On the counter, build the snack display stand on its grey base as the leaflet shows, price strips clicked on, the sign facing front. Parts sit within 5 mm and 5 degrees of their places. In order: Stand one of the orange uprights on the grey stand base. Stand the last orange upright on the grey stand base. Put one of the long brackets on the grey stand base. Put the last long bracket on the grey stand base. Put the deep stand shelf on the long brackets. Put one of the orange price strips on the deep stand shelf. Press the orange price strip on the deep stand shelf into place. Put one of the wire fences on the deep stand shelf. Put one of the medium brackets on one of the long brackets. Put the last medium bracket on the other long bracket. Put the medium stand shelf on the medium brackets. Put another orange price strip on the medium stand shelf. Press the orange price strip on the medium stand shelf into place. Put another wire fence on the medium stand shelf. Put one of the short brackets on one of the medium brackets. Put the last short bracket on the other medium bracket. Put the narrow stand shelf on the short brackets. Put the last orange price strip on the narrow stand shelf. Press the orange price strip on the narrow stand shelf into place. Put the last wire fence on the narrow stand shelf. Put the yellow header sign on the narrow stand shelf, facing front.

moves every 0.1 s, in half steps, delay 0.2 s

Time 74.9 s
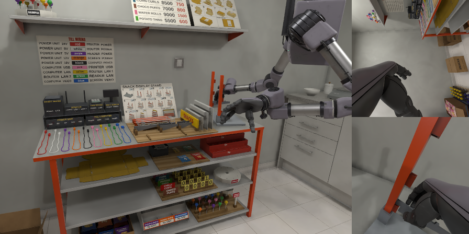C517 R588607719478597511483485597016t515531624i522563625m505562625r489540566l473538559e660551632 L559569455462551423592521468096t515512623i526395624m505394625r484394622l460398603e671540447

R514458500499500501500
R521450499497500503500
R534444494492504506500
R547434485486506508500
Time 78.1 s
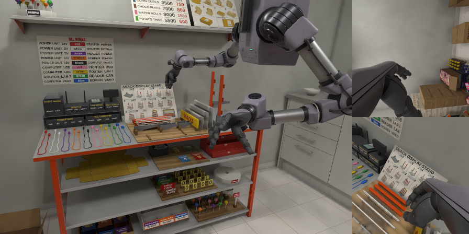C517 R485565641495598479448515584013t515533624i522561625m505561625r489540566l473537559e588517645 L541569400497551414597521509096t515512623i526395624m505394625r484394622l460398603e647540441

B519512522
B508505509
hold
hold
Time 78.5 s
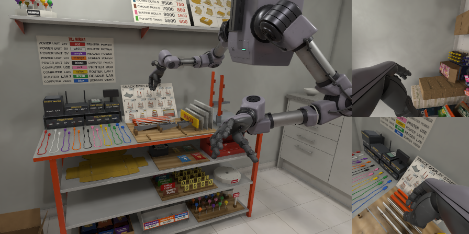C517 R463565623497598478441516579013t515533624i522561625m505561625r489540566l473537559e562517635 L540568388505551414596521518096t515512623i526395624m505394625r484394622l460398603e642540438

hold
hold
hold
hold
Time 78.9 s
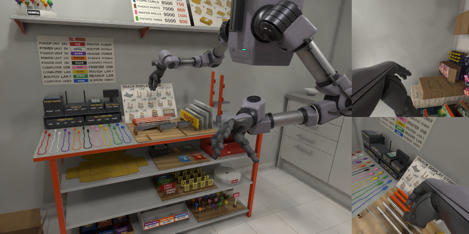C517 R464565624497598478441515579013t515533624i522561625m505561625r489540566l473537559e562517635 L541569389505551414596521518096t515512623i526395624m505394625r484394622l460398603e642540438

R499518499500500503500
R496538496499502504500
R492562489499506507500
R486574486500508508500
R480586477501510507500
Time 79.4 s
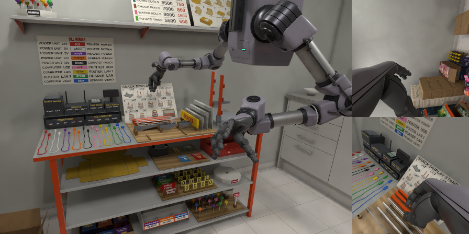C517 R463569623495597478441515579013t515533624i522561625m505560625r489540566l473537559e562522632 L541569389505551414596521518096t515512623i526395624m505394625r484394622l460398603e642540438

R470592470504516504500
R459592462508520500500
R453588459513522496500
R452580455516520493500
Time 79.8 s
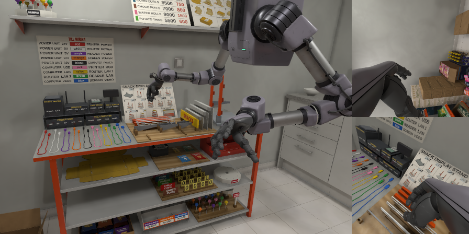C517 R459586619489597479447512584013t515533624i522561625m505560625r489540566l473537559e560545611 L541569389505551414596521518096t515512623i526395624m505394625r484394622l460398603e642540438

R452574449518516490500
R458564446517510489500
R466552452516506490500
R479542462511504492500
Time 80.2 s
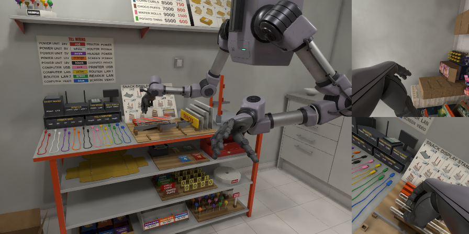C517 R449603610492599490460506591013t515533624i522561625m505560625r489540566l473537559e545557583 L541569389505551414596521518096t515512623i526395624m505394625r484394622l460398603e642540438

R487534473508500494500
R494520489
hold
hold
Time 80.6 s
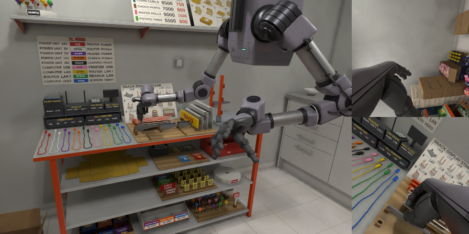C517 R445613602498600498462501593013t515533624i522561625m505560625r489540566l473537559e536556570 L541569389505551414596521518096t515512623i526395624m505394625r484394622l460398603e642540438

hold
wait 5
R503500503
hold
hold
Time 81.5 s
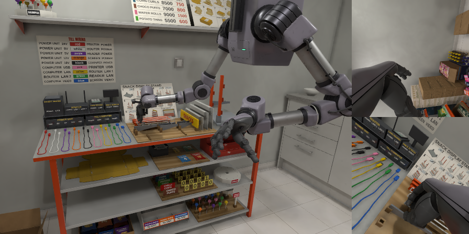C517 R444614602498600499462500592013t515533624i522561625m505560625r489540566l473537559e536556569 L541569389505551414596521518096t515512623i526395624m505394625r484394622l460398603e642540438

hold
R501504499506502503500
R503510497513502504500
R504516493517500506500
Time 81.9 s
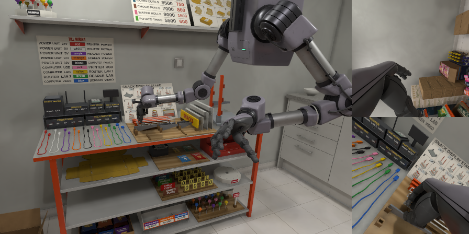C517 R445614602498600499462500592013t515533624i522561625m505560625r489540566l473537559e536556570 L541569389505551414596521518096t515512623i526395624m505394625r484394622l460398603e642540438

R504520493518500507500
R503524494514500506500
R501530496508500503500
R500532500504500501500
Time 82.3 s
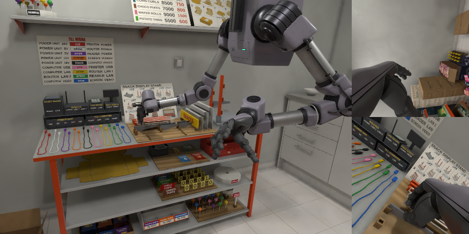C517 R445616602494599510463489592013t515533624i522561625m505560625r489540566l473537559e538557566 L541569389505551414596521518096t515512623i526395624m505394625r484394622l460398603e642540438

R500532500
R500520500
hold
R500500500
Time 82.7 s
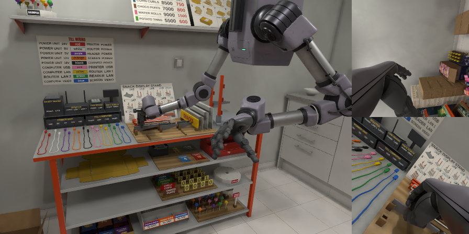C517 R445623602493599514463485592013t515533624i522561625m505560625r489540566l473537559e537557565 L541569389505551414596521518096t515512623i526395624m505394625r484394622l460398603e642540438

Ri500499500m500499500
Rt500504500i500495500m500496500
R499500501
Ri500495500m500496500
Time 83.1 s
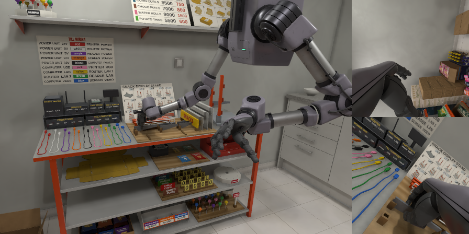C517 R445624602493599514463485592013t515533624i522561625m505560625r489540566l473537559e536557564 L541569389505551414596521518096t515512623i526395624m505394625r484394622l460398603e642540438

Rt500503500i499495500m500496500
Rt500503500i499494500m500496500
Rt500503500i500500499m500495500
Rt500500499i500497499m500499500
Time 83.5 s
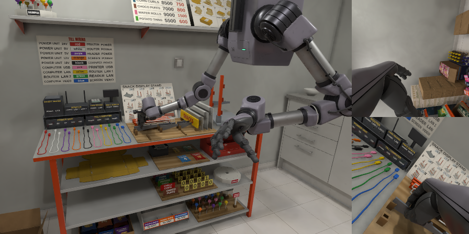C517 R445624602493599514463485592003t515537624i521555626m505555625r489540566l473537559e536557565 L541569389505551414596521518096t515512623i526395624m505394625r484394622l460398603e642540438

Rt502517494i499489496m500493496r500500499l500500499
Rt504532484i498480492m500486491r500500497l500500497
Rt506542475i498475487m500480487
R500500500t506540475m500481487r500500497l500500498
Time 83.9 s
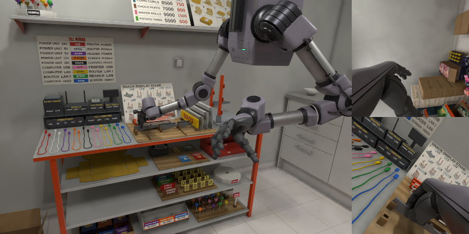C517 R445624602493599514463485592000t515539624i521553626m505553625r489540565l473537559e536557565 L541569389505551414596521518096t515512623i526395624m505394625r484394622l460398603e642540438

R500500503t507540475i498474486m500480487r500500497l500500498
R499498504l500500498
Rr500500497l500500498
hold
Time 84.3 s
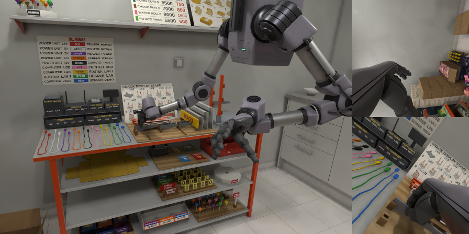C517 R445624602493599514463485592000t515541623i521553626m505552625r489540561l473537555e536557565 L541569389505551414596521518096t515512623i526395624m505394625r484394622l460398603e642540438

Rr500501497l500501498
hold
hold
R501484501r500501498l500501499
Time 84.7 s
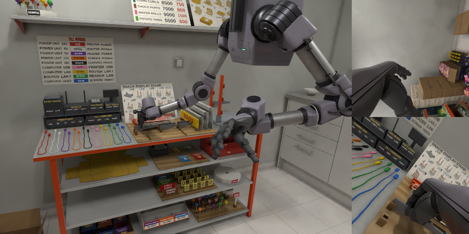C517 R445624602493599514463485592000t515540623i521553626m505552625r488541558l473538553e536557565 L541569389505551414596521518096t515512623i526395624m505394625r484394622l460398603e642540438

R501468501
R500460503
R500458500r500501500l500501499
R504456496
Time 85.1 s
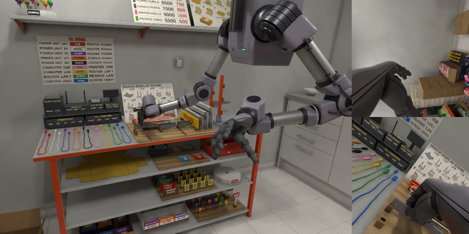C517 R445619602492599514463485592000t515540623i521553626m505552625r488542556l472539552e537557565 L541569389505551414596521518096t515512623i526395624m505394625r484394622l460398603e642540438

R513456490500500503500
R537466477499498507500
R564478465499496510500
R586490459497496511500
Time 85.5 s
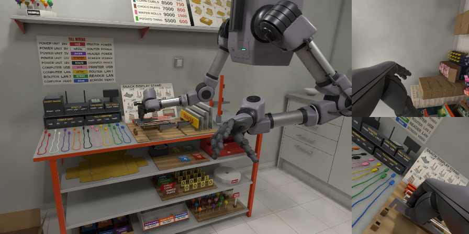C517 R447610601491599513463484592000t515541623i521553626m505552625r488543556l472540551e541559566 L541569389505551414596521518096t515512623i526395624m505394625r484394622l460398603e642540438

R596494461496498513500
R602494466496500513500
R603492470494500511500
R608488475494502511500
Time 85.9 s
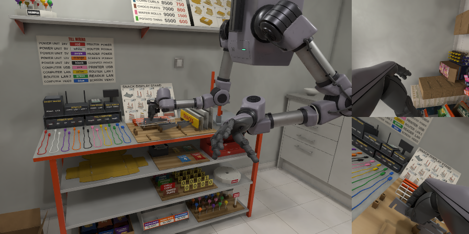C517 R465608593482598511462483591000t515541623i521553626m505552625r488543556l472540551e562563564 L541569389505551414596521518096t515512623i526395624m505394625r484394622l460398603e642540438

R608484480494504511500
R605480486496504510500
R603474490496506510500
R602468495496506510500
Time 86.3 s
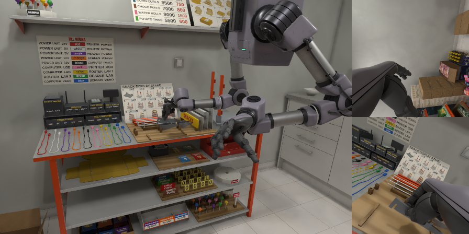C517 R487604588474596507465483592000t515541623i521553626m505552625r488543556l472540551e587562561 L541569389505551414596521518096t515512623i526395624m505394625r484394622l460398603e642540438

R605462497494508508500
R602458500496508507500
R599452503497508508500
R592448507499508507500
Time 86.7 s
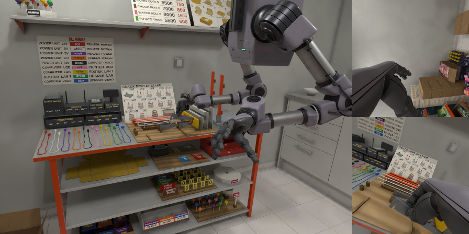C517 R508597587468594506471485594000t515541623i521553626m505552625r488543556l472540551e610554558 L541569389505551414596521518096t515512623i526395624m505394625r484394622l460398603e642540438

R588446509497508506500
R575448507497508506500
R564454507499508504500
R547462507500506503500
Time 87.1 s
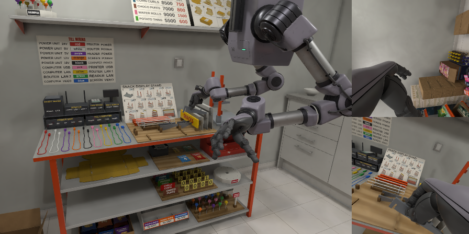C517 R527586589463593506477485596000t515541623i521553626m505552625r488543556l472540551e629540556 L541569389505551414596521518096t515512623i526395624m505394625r484394622l460398603e642540438

R535470507500504503500
R518484504
R506494500
hold
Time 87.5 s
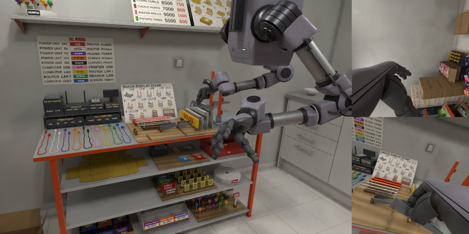C517 R536579591461592507481485597000t515541623i521553626m505552625r488543556l472540551e639528554 L541569389505551414596521518096t515512623i526395624m505394625r484394622l460398603e642540438

hold
Rt508539476 B499499499
B495496497
B488490493
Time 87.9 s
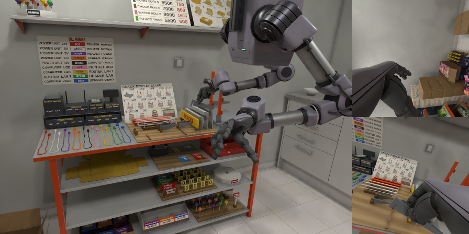C517 R536579590461592507481485597000t515541623i521553626m505552625r488543556l472540551e640527554 L541569389505551414596521518096t515512623i526395624m505394625r484394622l460398603e642540438

B478482488
B469474482
B461468478
B456463475
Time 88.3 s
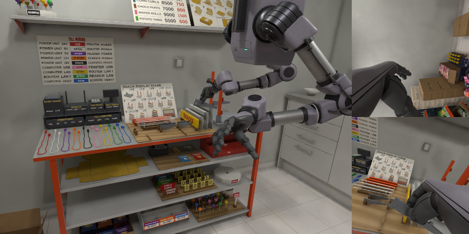C517 R544579597461592508484485598000t515540623i521553626m505552625r488543556l472540551e645527557 L543568395503551414596521516096t515512623i526395624m505394625r484394622l460398603e645540441

B451460472
B448457469
B447457469
B447457469
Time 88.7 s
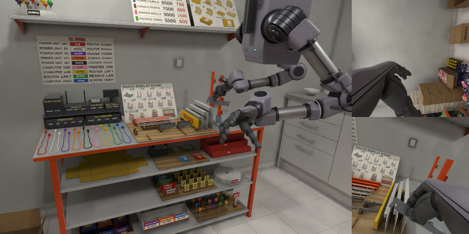C517 R568579618462592511491485598000t515540623i521553626m505552625r488543556l472540551e665527569 L552569417496551414597521509096t515512623i526395624m505394625r484394622l460398603e656540454

B449459471
B453461473
B459466477
B466472480
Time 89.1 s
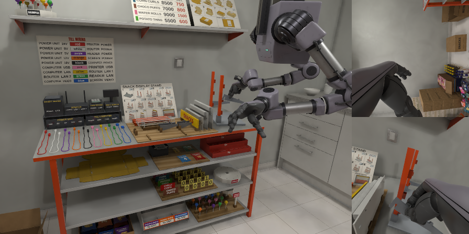C517 R599579639463592514500485599000t515540623i521553626m505552625r488543556l472540551e690527582 L565569440489551415598521500096t515512623i526395624m505394625r484394622l460398603e671540468

B474478484
B483486490
B492493495
hold
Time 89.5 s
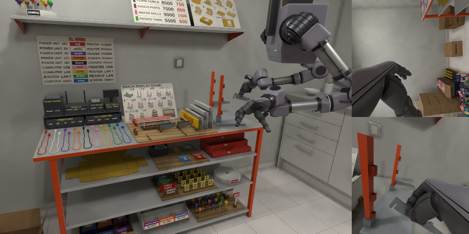C517 R618579651464592516505485599000t515540623i521553626m505552625r488543556l472540551e708527590 L574569454484551416598521495096t515512623i526395624m505394625r484394622l460398603e683540477

hold
hold
hold
hold
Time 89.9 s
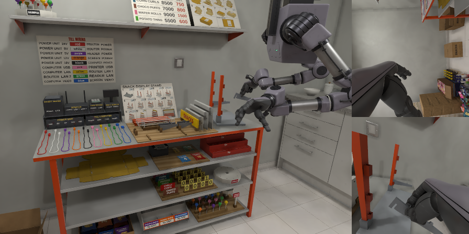C517 R619579651464592516506485599000t515540623i521553626m505552625r488543556l472540551e711527590 L574569455484551416598521494096t515512623i526395624m505394625r484394622l460398603e684540478

hold
R487510504500498494500
R475520508501494487500
R458530511503492483500
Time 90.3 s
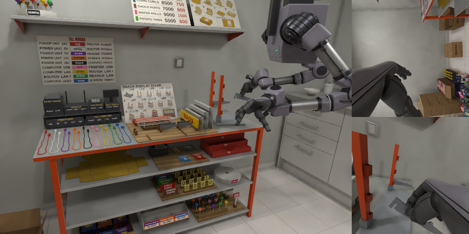C517 R619579651465592516506485599000t515540623i521553626m505552625r488543556l472540551e711527590 L574569455484551416598521494096t515512623i526395624m505394625r484394622l460398603e684540477

R449536511503490480500
R441540511503488475500
R439536513503488472500
R445530513503488475500
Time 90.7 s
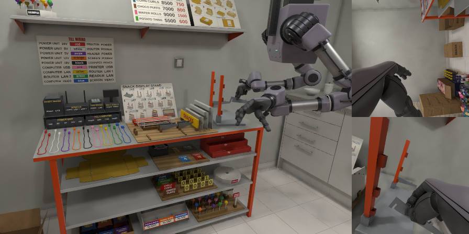C517 R611586654476596516497483598000t515540623i521553626m505552625r488543556l472540551e702538594 L574569455484551416598521494096t515512623i526395624m505394625r484394622l460398603e684540478

R453526513503490477500
R466520511503492483500
R477514508503494489500
R490508504501498493500
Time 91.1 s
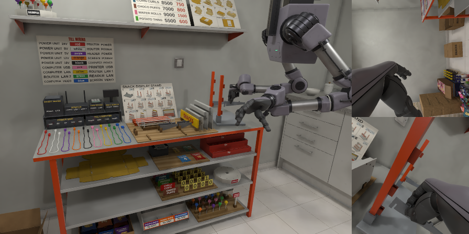C517 R600592656492598517486482597000t515540623i521553626m505552625r488543556l472540551e687551599 L574569455484551416598521494096t515512623i526395624m505394625r484394622l460398603e684540478

hold
hold
hold
hold
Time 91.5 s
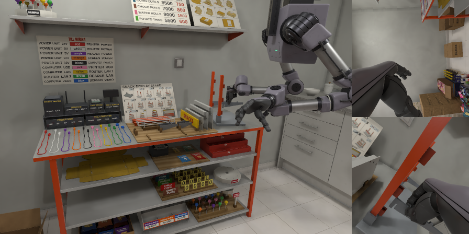C517 R598594657496598518484482597000t515540623i521553626m505552625r488543556l472540551e683554600 L574569455484551416598521494096t515512623i526395624m505394625r484394622l460398603e684540478

hold
hold
hold
Rt508539476i498473485
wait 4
R496500499
hold
hold
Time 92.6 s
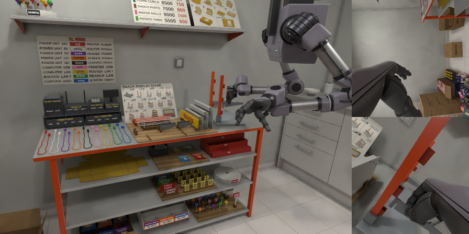C517 R598594657496598518484482597000t515540623i521553626m505552624r488543556l472540551e683553600 L574569455484551416598521494096t515512623i526395624m505394625r484394622l460398603e684540478

hold
R493510499500496500500
R483522497
R486524497500496500500
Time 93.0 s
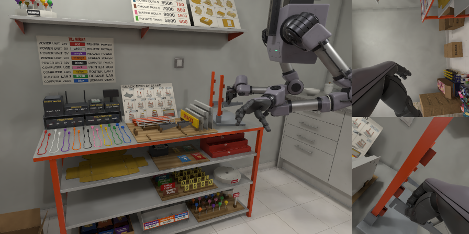C517 R598594657495598518484482597000t515540623i521553626m505552624r488543556l472540551e682554600 L574569455484551416598521494096t515512623i526395624m505394625r484394622l460398603e684540478

R493518499
R500518500
R499520501
R500524500
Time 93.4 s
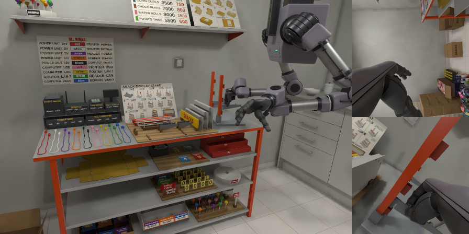C517 R596599656495598518482482597000t515540623i521553626m505552624r488543556l472540551e681554600 L574569455484551416598521494096t515512623i526395624m505394625r484394622l460398603e684540478

R499524499
R499526499
R499524499
R500514500
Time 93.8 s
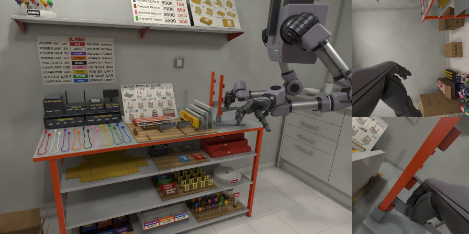C517 R595604656495598518482482597000t515540623i521553626m505552624r488543556l472540551e681555601 L574569455484551416598521494096t515512623i526395624m505394625r484394622l460398603e684540478

hold
R499502499
hold
hold
Rt506531484i498479490m500485491
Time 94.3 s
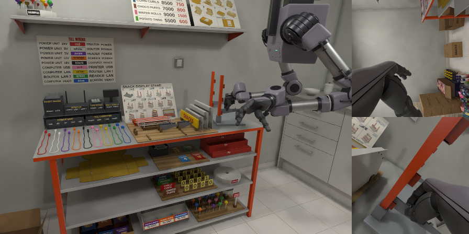C517 R596606656495598518482482597000t515540623i521553626m505552624r488543556l472540551e681555601 L574569455484551416598521494096t515512623i526395624m505394625r484394622l460398603e684540478

Rt502511496i499493497m500495497
Rt500499500i500501500m500501500
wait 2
Rt500500499i500500499m500500499
Rt500498500i500502500m500503500
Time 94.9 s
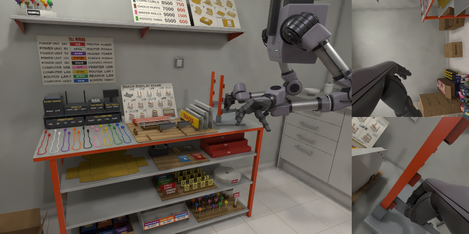C517 R596606656495598518482482597001t515538624i521555626m505554625r488543556l472540551e681555601 L574569455484551416598521494096t515512623i526395624m505394625r484394622l460398603e684540478

Rt500493500i501508499m500508500r500499503l500499502
Rt500492500i501509499m500508500r500498506l500498505
Rt500495501i501505500m500505501r500497507l501498506
Rt500499501r500499505l500499505
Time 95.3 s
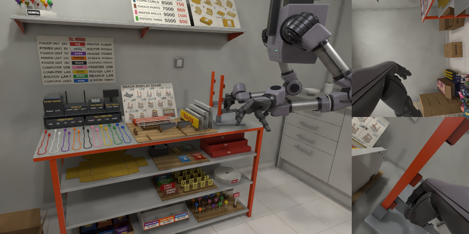C517 R595607656495598518482482597007t515535623i521558626m505557625r488542557l472540551e681555601 L574569455484551416598521494096t515512623i526395624m505394625r484394622l460398603e684540478

Rr500500504l500500503
Rl500500502
hold
hold
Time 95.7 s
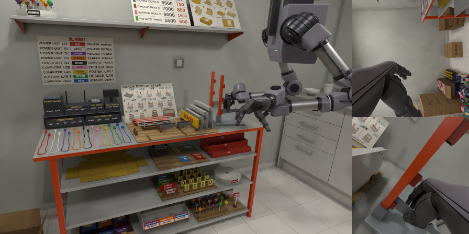C517 R595606656495598518482482597017t515531624i522563626m505562626r489540564l473538558e681555601 L574569455484551416598521494096t515512623i526395624m505394625r484394622l460398603e684540478

R504482501
R511462503
R521452510503502500500
R534452520507502499500
